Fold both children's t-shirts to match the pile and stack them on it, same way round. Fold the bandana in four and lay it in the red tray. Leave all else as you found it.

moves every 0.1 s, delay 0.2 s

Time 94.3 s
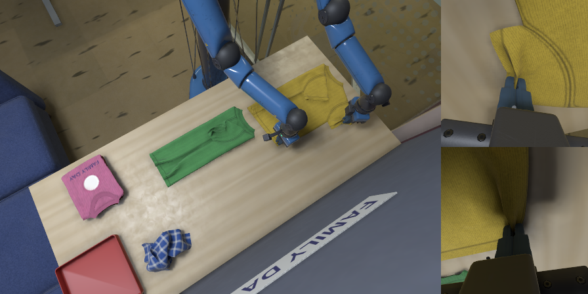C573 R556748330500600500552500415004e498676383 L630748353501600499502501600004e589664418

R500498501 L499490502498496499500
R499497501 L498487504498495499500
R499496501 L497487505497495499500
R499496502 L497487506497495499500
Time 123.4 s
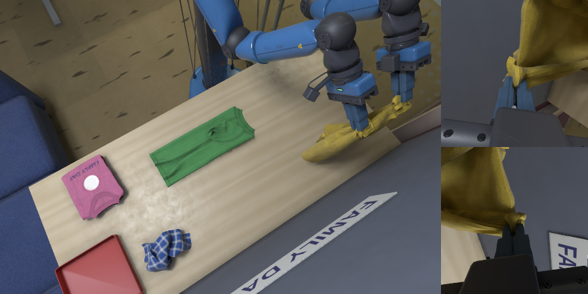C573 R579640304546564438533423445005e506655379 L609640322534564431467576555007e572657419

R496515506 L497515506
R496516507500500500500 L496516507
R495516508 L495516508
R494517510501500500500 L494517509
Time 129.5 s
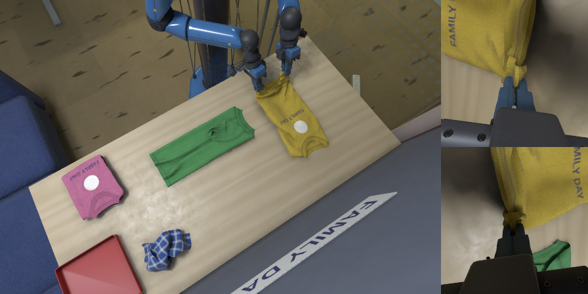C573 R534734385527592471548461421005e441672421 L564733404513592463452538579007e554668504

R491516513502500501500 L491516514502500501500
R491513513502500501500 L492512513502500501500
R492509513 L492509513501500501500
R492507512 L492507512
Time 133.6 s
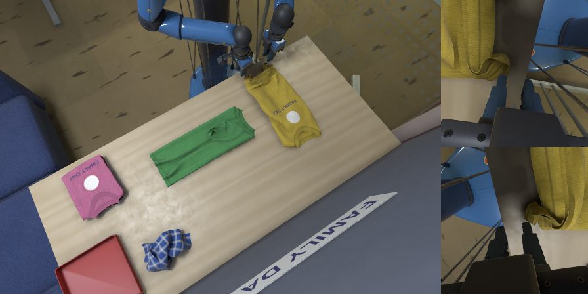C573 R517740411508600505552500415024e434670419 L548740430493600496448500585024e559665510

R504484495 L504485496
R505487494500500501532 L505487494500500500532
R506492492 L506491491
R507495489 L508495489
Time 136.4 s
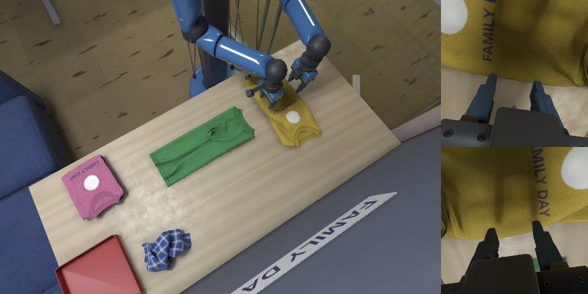C573 R543734369506600504552501415050e471674410 L574734388494600497448500585050e556675468

R501514497 L501515497
R500514499 L500514499
R500513500 L500513501
R500512501 L500512501
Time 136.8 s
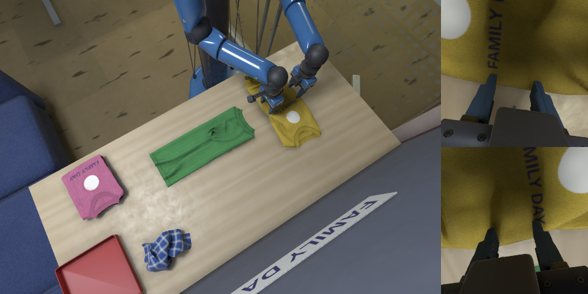C573 R544741367505600503552500415050e474674408 L575741386495600498448500585050e557674464

R500510501 L500511500
R500508500 L500509500
R500505500 L500505500
hold
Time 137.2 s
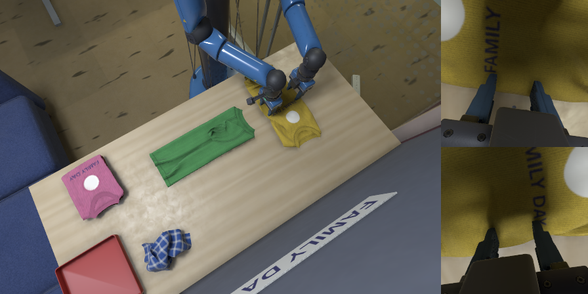C573 R544745367505600503552500415050e475673408 L575746386496600498448500585050e557674464

hold
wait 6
R500501500 L500502500
R500502500 L500503500
R500503500 L500503500
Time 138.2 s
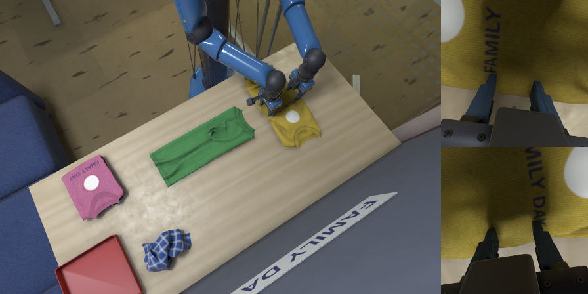C573 R544746367505600503552500415050e475673408 L575746386496600498448500585050e557674464

L500503500
R500502500 L500503500
R500503500
hold
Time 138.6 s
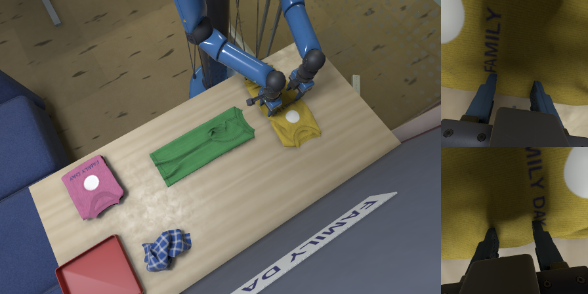C573 R544746367505600503552500415050e475673408 L575747386496600498448500585050e557674463

R500502500500500501500 L500503500
R500503500
hold
R500503500
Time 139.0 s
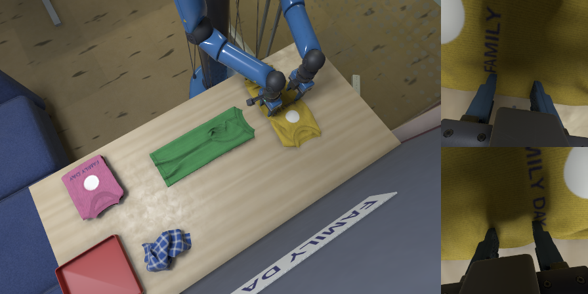C573 R544747367505600503552500415050e475673407 L575747386496600497448500585050e557674463

R500504500
R500504500500500500493 L500503500500500500493
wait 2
R500504500500500500504 L500503500500500500504
hold
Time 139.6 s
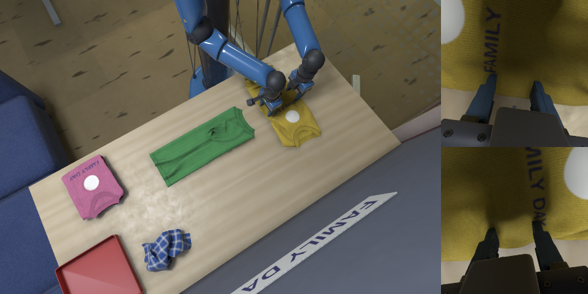C573 R544747367505600503552499415050e475673407 L575747386496600497448500585050e557674463

hold
R499504500500500501496 L500503501500500500496
hold
hold
hold
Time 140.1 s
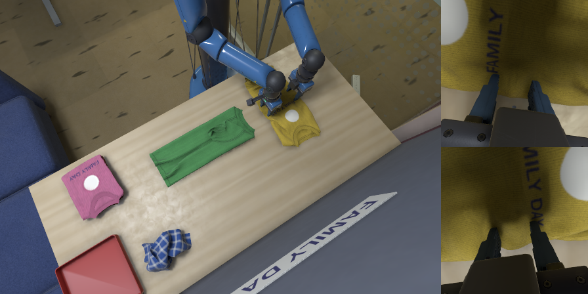C573 R545747367505600502552499415044e475673407 L575747386496600497448501585044e557674464

L500504500
hold
R499504501501500500494 L500503500501500500494
hold
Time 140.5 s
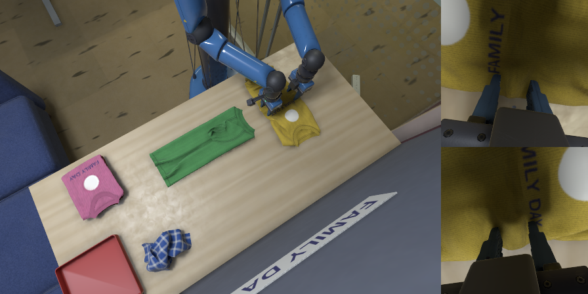C573 R545747367505600502552499415039e475673407 L575747386496600497448501585040e557674463

R499504500500500501500
hold
R499504500500500501496 L500504501500500500496
hold
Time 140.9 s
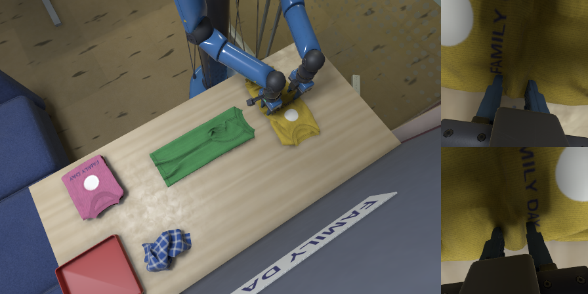C573 R545747367505600503552499415034e475673407 L575747386496600498448500585034e557674463

L500503501
hold
R499504500500500500494 L500504500500500500494
hold
R499504501
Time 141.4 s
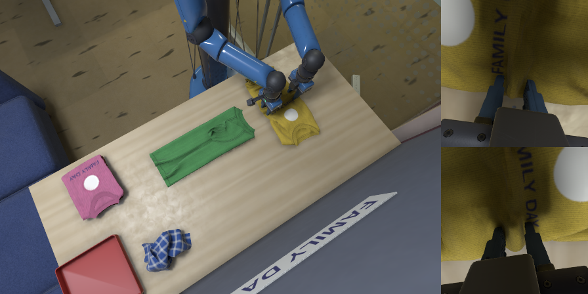C573 R545747367505600502552499415030e475673407 L575747386496600497448500585030e557674463

hold
R499504500501500501496 L500504501500500501496
hold
hold
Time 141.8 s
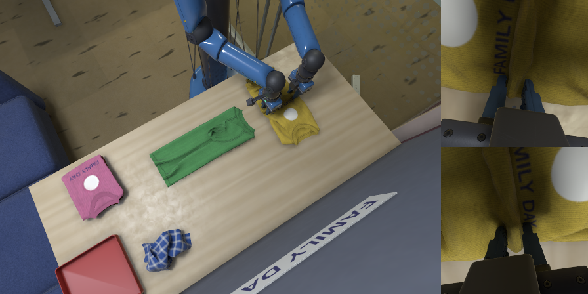C573 R545747367506600502552499415025e475673408 L575747386496600497448501585025e557674463

L500505501501500500500
R499505500500500501494 L500505501501500500493
hold
R499504501 L500504500
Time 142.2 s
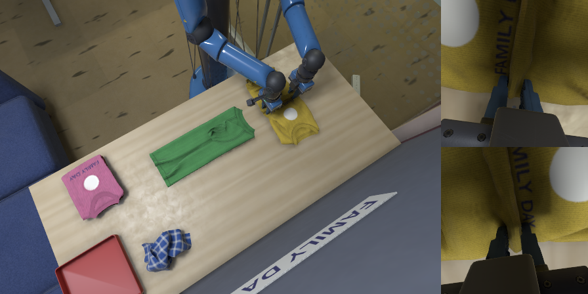C573 R545747367505600503552500415021e475673407 L575747386496600497448500585022e557674463

hold
R499504500500500501495 L500505500500500500495
hold
L500504501
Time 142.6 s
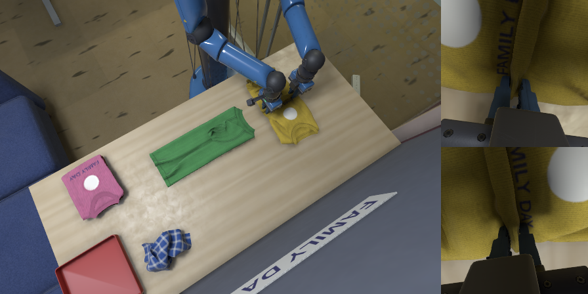C573 R545747367505600503552500415012e475673407 L575747386496600497448500585012e557674463

hold
R500504500500500500494 L500504501501500500494
R500505500500500500494 L500504501501500500494
hold
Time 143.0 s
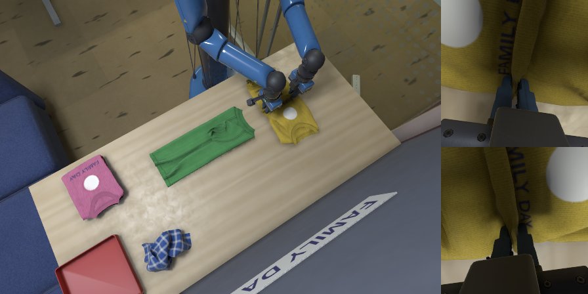C573 R545747367505600503552500415007e475673407 L575747386496600497448500585007e557674463

R499504501
hold
hold
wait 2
L500503500
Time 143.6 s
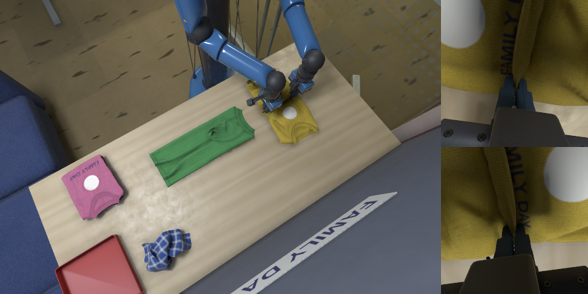C573 R545747367505600502552499415007e475673407 L575747386496600497448500585007e557674463

R499505500
L500504501
hold
hold
R499504500
hold
hold
L500505501
R499505501
L500504501
hold
hold
R499504500
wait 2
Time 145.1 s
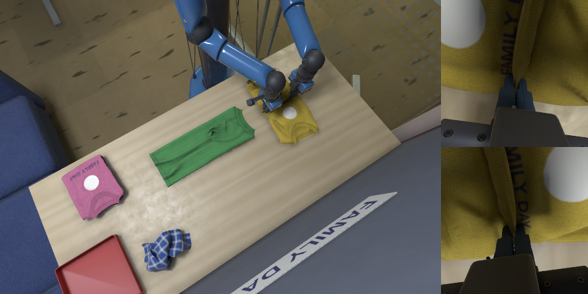C573 R545747367506600502552499415007e475673407 L575747386496600497448500585007e557674463

R499505500
hold
hold
R499504501
hold
hold
hold
R499505500
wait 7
R499504500
hold
hold
R499505501
hold
hold
hold
R499504500
hold
R499505500
hold
hold
hold
R499504500 L500505501
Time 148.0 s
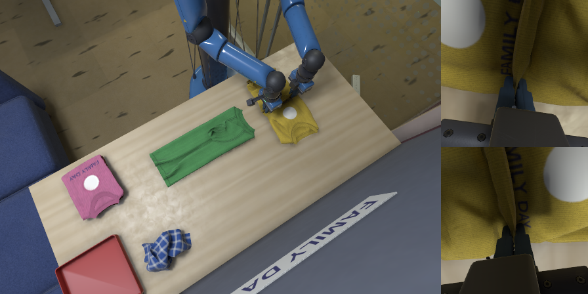C573 R545747367506600503552499415007e475673407 L575747386496600497448500585006e557674463

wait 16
R499502500 L500502501
R499498500 L501498501
R499495500500500502500 L501495500
R499492500 L500493500500500500490
R500489500499501500500 L500490500499500500500
R500487500499501499500 L500487500498500500500
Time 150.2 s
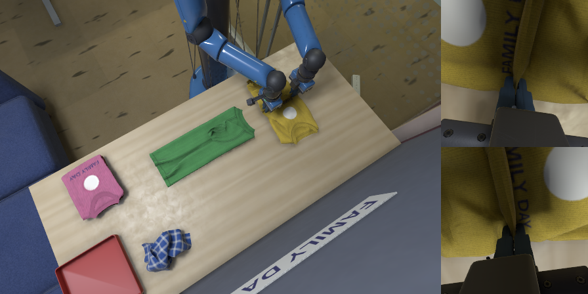C573 R544746367504600503552500415006e475673408 L575746386496600498448500585006e557674464

R500484500498500498500 L501484500497500499500
R500481499497500498500 L501482499497500498500
R500479499497500498500 L501479499497500498500
R500477499497500498500 L500476498497500498500
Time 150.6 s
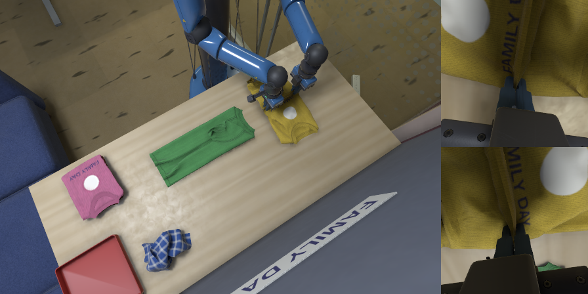C573 R544741367505600501552499414006e473674409 L575741386496600495448502585005e557674466

R500474498497500498500 L500474498497500498500
R501472497497500498500 L501472498497500498500
R501471497497500498500 L502471498496500498500
R501470498497500498500 L502470498496500498500
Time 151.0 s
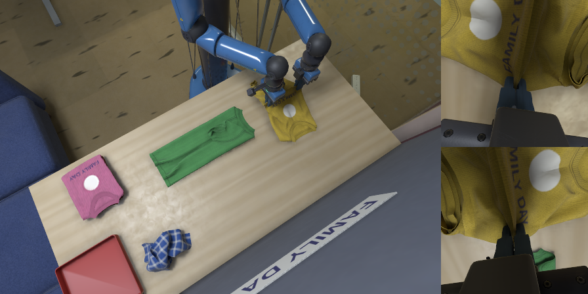C573 R544729366509600496552492415006e471674410 L576729385499600490448508585005e556675468

R501469497496500498500 L501469497496500498500
R501469496496500498500 L501468497497500498500
R501469496497500497500 L502469497497501498500
R501470496497500497500 L502470496496501498500
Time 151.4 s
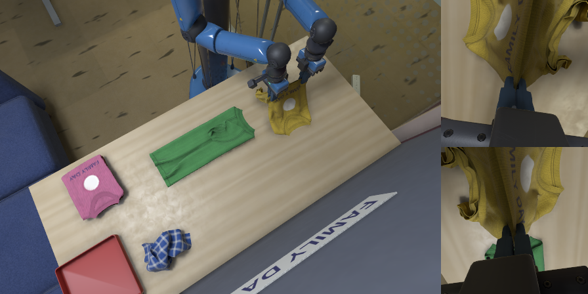C573 R545717365512599492551487415006e471674411 L576717384502599485448514584005e556675469

R502472495496500498500 L502472495496500498500
R502475495496500498500 L502475495496500498500
R502478495496500497500 L502478495496500498500
R501481494496500497500 L502481495496500498500
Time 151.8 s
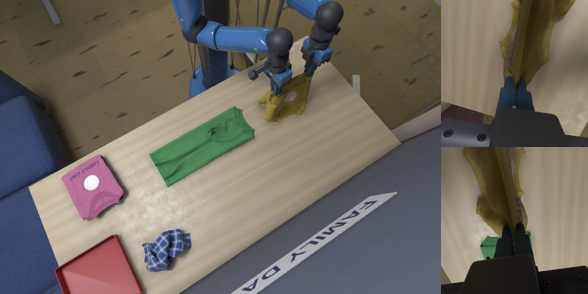C573 R545701363516598485551479416006e472674410 L577701382505598479449521584005e556674467

R500483492496500498500 L501483492495500497500
R499484489496500498500 L500484490495500497500
R498485486496500497500 L498485487496500497500
R497486484495500497500 L497486484496500497500
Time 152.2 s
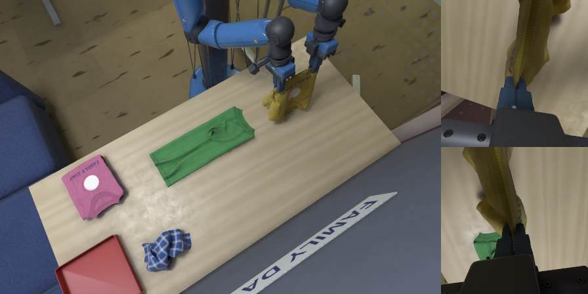C573 R546692360520596480550472418006e474674409 L578692380509596472450528582005e557674464

R496488482495500498500 L497488482496500497500
R495489481496500498500 L496489482496500498500
R495490481496500498500 L495490481496500498500
R495491481496500498500 L495491481496500498500
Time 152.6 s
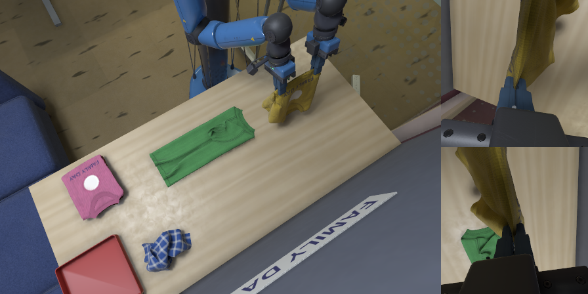C573 R545685354523593473549465420006e475673407 L577685373513593467452535580005e557674459

R496492481496500498500 L495492481496500498500
R496493482497500498500 L495493481496500498500
R495494483497500498500 L496494483497500498500
R496495484497500498500 L496495484497500498500
